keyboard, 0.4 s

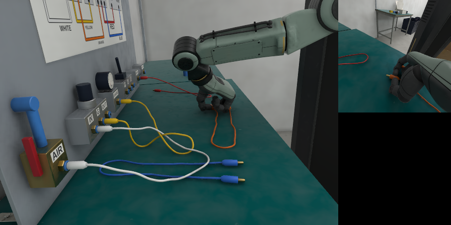R 122 283 768, -15 91 38, 98 7 21, 0, tips 23 44 127, 29 68 129, 8 52 78, -13 49 71. Base. Camera 280, -3 34 94, 100 8 0

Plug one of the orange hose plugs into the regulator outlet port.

> thumb 0 1 -1 index 0 -1 0 middle 0 2 -1 ring 0 1 -1
